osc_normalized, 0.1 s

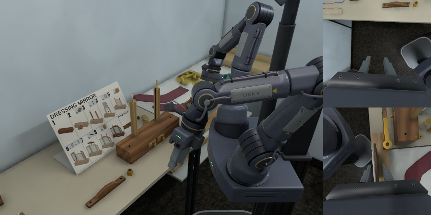R 137 -374 204, 18 31 -94, 77 -64 -6, 30. L 346 321 376, 32 13 -94, -58 -76 -30, 38. Base. Camera 398 975 983, -1 -84 -54, -100 1 0

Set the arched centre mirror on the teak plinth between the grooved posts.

[0.000, 0.000, 0.000, 0.000, 0.000, 0.000, 0.99, 0.000, 0.000, 0.000, 0.000, 0.000, 0.000, 0.30, 0.000, 0.000, 0.000]
